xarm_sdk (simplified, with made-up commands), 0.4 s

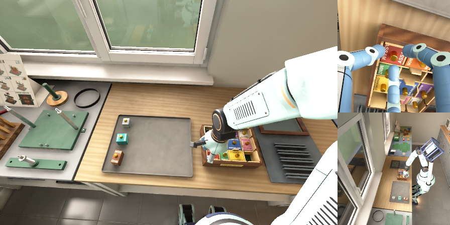R 281 49 105, 0 -2 -100, 97 -26 0, 29, tips 0 -23 147, 20 12 147, -20 11 146. Base. Head 3 54. Camera 46 214 709, 58 3 -81, 5 -100 0
arm.set_servo_cartesian([281.3, 48.5, 105.0, 180.0, 0.9, 74.9])
arm.set_gripper_position(175)
arm.move_thumb(0.0, -22.7, 146.6)
arm.move_index(19.5, 11.6, 146.8)
arm.move_middle(-19.6, 11.1, 146.2)
base.move(0.0, 0.0, 0.0)
head.move(2.9, 54.3)

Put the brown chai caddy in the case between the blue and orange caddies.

arm.set_servo_cartesian([275.3, 166.8, 104.8, 180.0, 0.1, 95.7])
arm.set_gripper_position(176)
arm.move_thumb(0.0, -23.4, 146.6)
arm.move_index(19.4, 11.4, 146.8)
arm.move_middle(-19.7, 11.3, 146.2)
base.move(-0.1, 0.0, 0.0)
